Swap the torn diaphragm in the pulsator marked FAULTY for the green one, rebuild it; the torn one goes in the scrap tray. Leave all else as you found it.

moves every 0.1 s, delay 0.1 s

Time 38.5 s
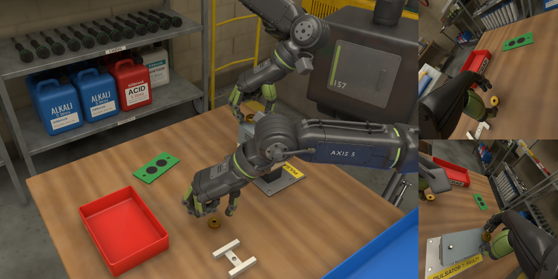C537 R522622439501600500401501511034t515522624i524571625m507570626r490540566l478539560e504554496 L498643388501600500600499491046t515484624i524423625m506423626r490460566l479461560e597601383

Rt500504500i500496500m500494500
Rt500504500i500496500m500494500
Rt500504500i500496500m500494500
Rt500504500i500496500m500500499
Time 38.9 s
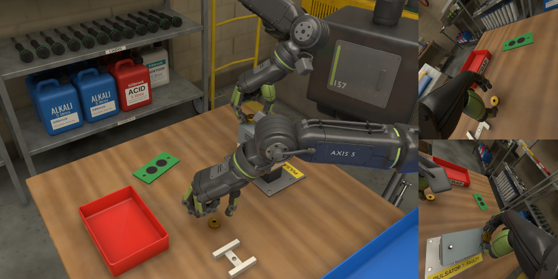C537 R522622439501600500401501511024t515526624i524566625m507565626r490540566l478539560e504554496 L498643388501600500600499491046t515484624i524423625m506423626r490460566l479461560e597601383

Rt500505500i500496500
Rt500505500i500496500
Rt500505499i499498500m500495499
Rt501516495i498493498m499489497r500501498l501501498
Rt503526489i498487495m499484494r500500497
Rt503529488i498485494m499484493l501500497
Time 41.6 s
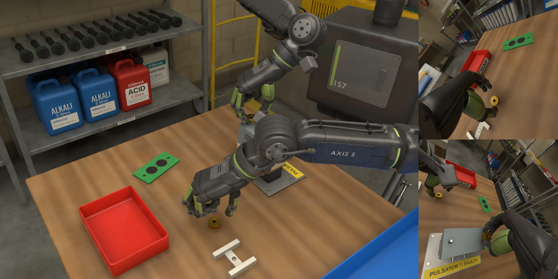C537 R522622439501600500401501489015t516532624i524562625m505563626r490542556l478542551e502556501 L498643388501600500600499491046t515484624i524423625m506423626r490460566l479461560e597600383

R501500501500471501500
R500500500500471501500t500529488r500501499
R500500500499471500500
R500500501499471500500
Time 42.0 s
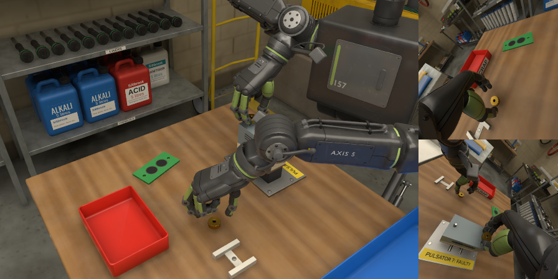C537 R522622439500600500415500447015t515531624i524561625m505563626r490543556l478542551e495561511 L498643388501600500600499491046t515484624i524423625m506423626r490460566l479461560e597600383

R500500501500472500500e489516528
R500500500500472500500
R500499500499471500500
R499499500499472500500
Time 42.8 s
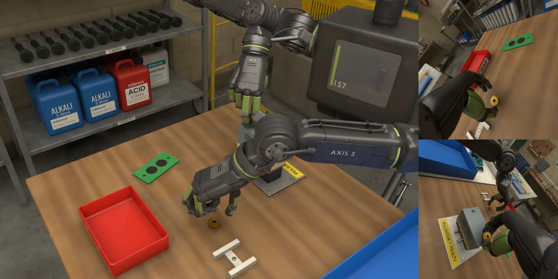C537 R522622439500600499472500404015t515531624i524561625m505563626r490543556l478542551e489575529 L498643388501600500600499491046t515484624i524423625m506423626r490460566l479461560e597601383

R499499499500500500500
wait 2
Rt500516495i498493498m500492497
R500500498t500501500i500499500m500499500
Rt500498500i500502500m500502500e501496500
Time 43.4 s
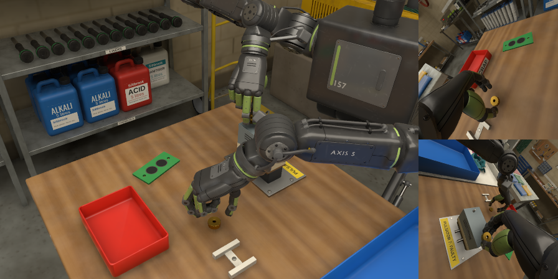C537 R522622439500600499473499404017t515529625i524561625m505563626r490543556l478542551e489575529 L498643388501600500600499491046t515484624i524423625m506423626r490460566l479461560e597601383

R500500499t500497500i501504500m500504500
Rt500492499i500512500m500511499r500499502l500499501
R502500499t500486499i500514500m500514499r500498506l501498505
R507500493r500499504l500499503
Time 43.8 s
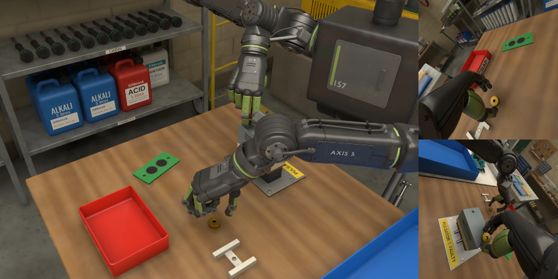C537 R522622439500600499472500404036t515521624i524571625m505572625r490541558l478541552e489574529 L498643388501600500600499491046t515484624i524423625m506423626r490460566l479461560e597601383

R512500486t500494500m501505500r500499503l501498506
R511500482t500500501r500499505
R506500484t500502500
R498500494t500502500r500500504l500500502
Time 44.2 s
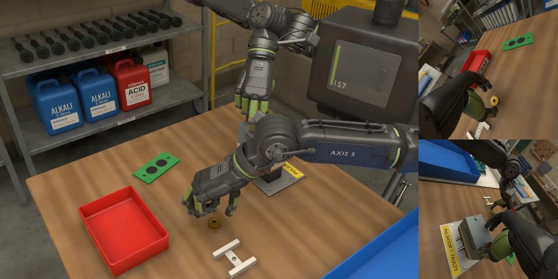C537 R526622432500600500472500404047t515515625i524576625m506578625r490540564l479539558e490571520 L498644388501600500600499491046t515484624i524423625m506423626r490460566l479461560e597601383

R492500504500501500500i499501501
R488500510500505500500r500500501
R486501511500510500500r500500501
R483501507500513500500
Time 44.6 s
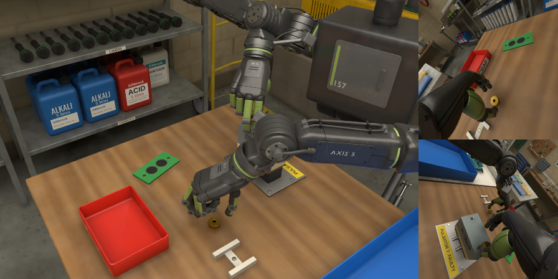C537 R521622435501600500465500406047t520515624i523578626m506578625r490540566l478539559e489573524 L498643388501600500600499491046t515484624i524423625m506423626r490460566l479461560e597601383

R481501502500514500500t494501500e502497503
R482500495500514500500t493505499
R487500490500513501500t494509499
R494500487500513501500t498511499
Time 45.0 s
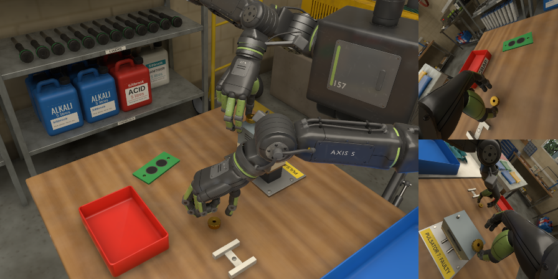C537 R514622434501600500447500415052t510511624i523578626m506578625r490540566l478539559e490571522 L498643388501600500600499491046t515484624i524423625m506423626r490460566l479461560e597601383

R501500487500513500500t502510500
R507500490500514500500t505508500
R512501495500514500500t507504501
R514501501500513500500t507500501
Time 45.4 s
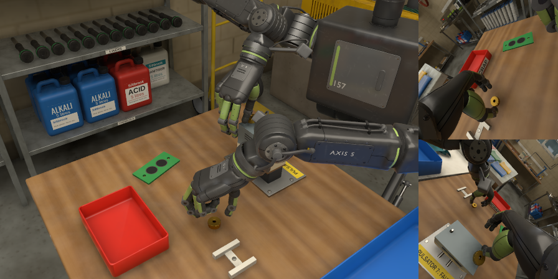C537 R515622430501600500431500428039t511524623i523578626m506578625r490540566l478539559e492567513 L498644388501600500600499491046t515484624i524423625m506423626r490460566l479461560e597601383

R513501508500513500500t506496501
R509500514500514500500t503495501
R505500518500513500500t501492501e505490501
R498501517t498491501e502495509
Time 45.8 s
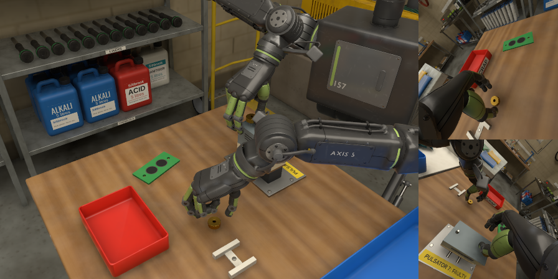C537 R519621434501600499418500443040t520523624i523578626m506578625r490540566l478539559e495562511 L498643388501600500600499491046t515484624i524423625m506423626r490460566l479461560e597601383

R493501514501502500500t496491500e497502514
R488501510t493494500
R485500504t492499500
R485500497t492503500
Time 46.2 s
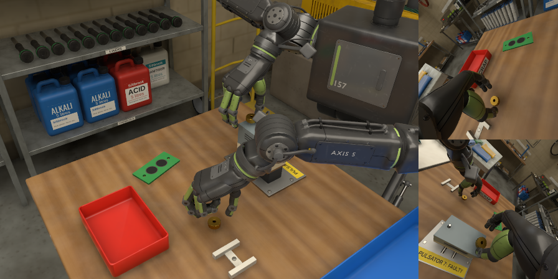C537 R515622438501600500417501445054t517508625i523578626m506578625r490540566l478539559e493564516 L498643388501600500600499491046t515484624i524423625m506423626r490460566l479461560e597601383

R487500490t494507499
R493500486t498510499
R499500484499500501500t503511500
R507500485t507510500
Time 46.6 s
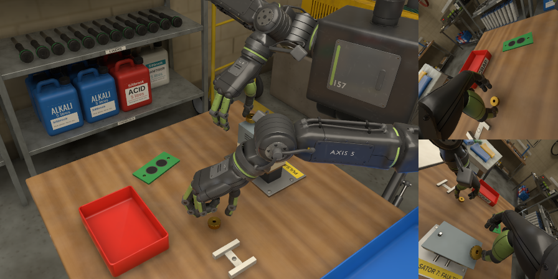C537 R511622434500600500417501445048t505514623i523578626m506578625r490540566l478539559e493565514 L498643388501600500600499491046t515484624i524423625m506423626r490460566l479461560e597601383

R513500488t510506501
R516501494t511500501
R517501501t509495501
R514501509t506493501
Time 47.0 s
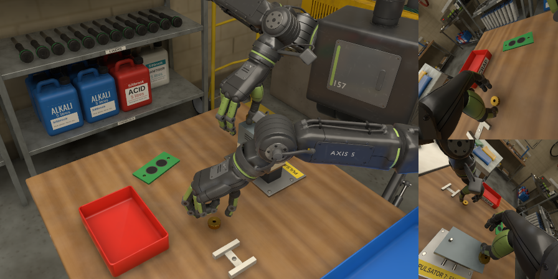C537 R517621431500600500417500445039t517524624i523578626m506578625r490540566l478539559e495563509 L498644388501600500600499491046t515484624i524423625m506423626r490460566l479461560e597601383

R509500513t502493501
R502500514t498495500
R496501514t495496500e498500515
R491500511t494497500
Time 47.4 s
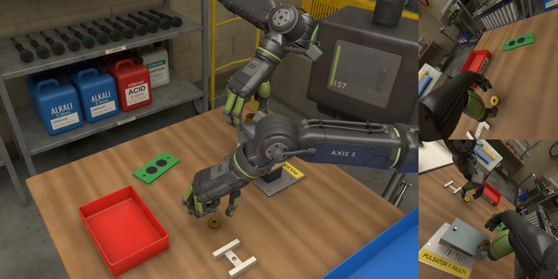C537 R518621437500600499417500445047t521515624i523578626m506578625r490540566l478539559e494563513 L498643388501600500600499491046t515484624i524423625m506423626r490460566l479461560e597600383

R487500507t493500500
R485500500t493503500
R485500493t495506500
R490500487t497509500
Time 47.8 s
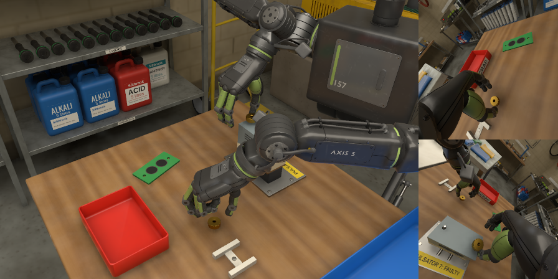C537 R513621438500600500417500444053t511509624i523578626m506578625r490540566l478539559e493565517 L498643388501600500600499491046t515484624i524423625m506423626r490460566l479461560e597600383

R496500484t501510500
R504500485t505509500
R510501487t508507500
R515501492t510502500
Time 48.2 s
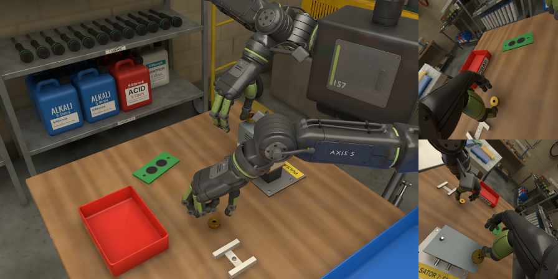C537 R513621432500600500417500444039t509523623i523578626m506578625r490540566l478539559e494564511 L498644388501600500600499491046t515484624i524423625m506423626r490460566l479461560e597600383

R517501497t509497501
R516501505t507493501
R512500511t504491501
R505500514t500493501
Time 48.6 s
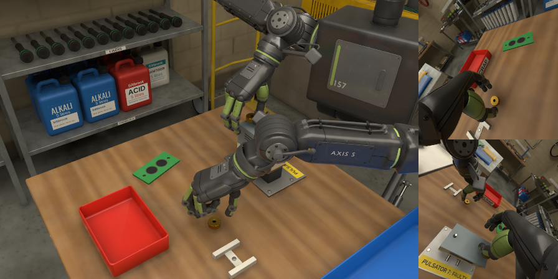C537 R519621433500600500417500444042t520520624i523578626m506578625r490540566l478539559e495562509 L498643388501600500600499491046t515484624i524423625m506423626r490460566l479461560e597600383

R499500514t498494500
R493500512t496496500
R488500509t494498500
R486500503t493501500e498503511
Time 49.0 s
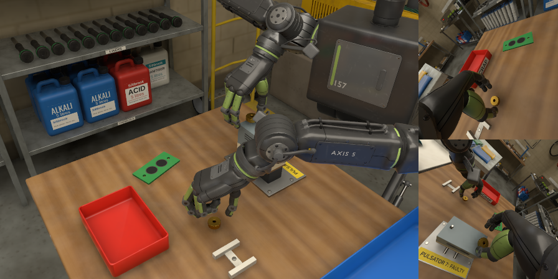C537 R517621438500600499417500444052t520510625i523578626m506578625r490540566l478539559e493564515 L498643388501600500600499491046t515484624i524423625m506423626r490460566l479461560e597600383

R486501498t493505500
R490500496t495508500
Rt498510500
Rt501510499
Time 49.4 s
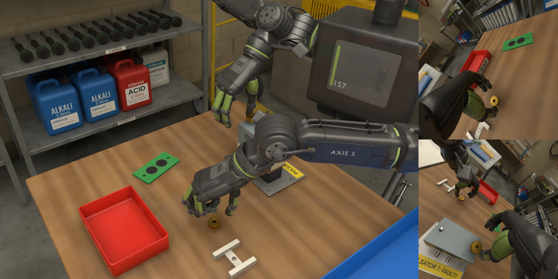C537 R513621438500600500417500444051t511511625i523578626m506578625r490540566l478539559e493565517 L498643388501600500600499491046t515484624i524423625m506423626r490460566l479461560e597601383

Rt503509499
Rt504507499
R499501494t505505500
R498501488t505502500
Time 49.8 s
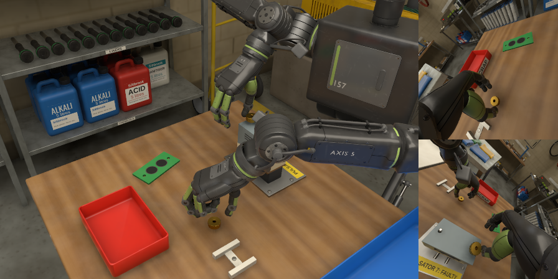C537 R512621437500600500417500444042t512520623i523578626m506578625r490540566l478539559e493565516 L498643388501600500600499491046t515484624i524423625m506423626r490460566l479461560e597601383

R502500485t505500501
R507500486t506498501
R513501491t506496501
R516501497t503496501
